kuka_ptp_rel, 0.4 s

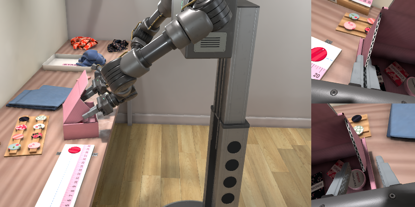R joints 32 43 -88 103 33 -49 57, 537 -236 109, 81 8 -57, 10 -100 -1, 48. L joints 56 -3 -121 82 -3 -92 127, 514 -27 108, 87 9 -49, 11 -99 0, 2. Torso joints 914. Base. Camera 395 1449 809, -11 -91 -40, -99 12 2

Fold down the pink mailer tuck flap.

R: PTP_REL {A1 -0.90, A2 1.15, A3 -0.39, A4 3.58, A5 3.35, A6 -1.53, A7 -2.92}
R: GRIP(48.4)
L: PTP_REL {A1 0.01, A2 -0.01, A3 -0.05, A4 0.08, A5 0.02, A6 -0.09, A7 0.03}
L: GRIP(0.0)
